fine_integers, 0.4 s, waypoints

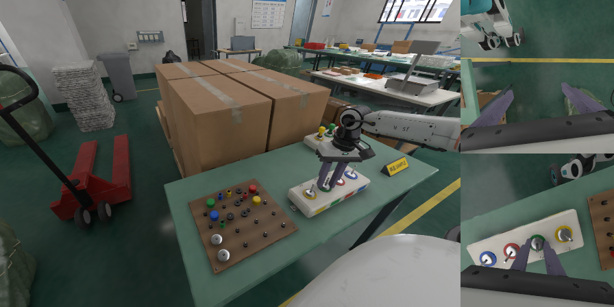R 316 -599 57, 0 0 -100, 59 81 0, 33. L 417 342 281, 0 0 -100, 0 100 0, 128. Base. Camera 142 -50 528, 66 -46 -59, -58 -82 0
31629,-59858,5660,-9783,-29829,-8,3275,41738,34152,28079,-8,31411,-14,12800,0,0,0

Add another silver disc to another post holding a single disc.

31624,-59863,5675,-9787,-29836,-8,4775,41720,34185,28052,-9,31412,-14,12800,-2,0,2
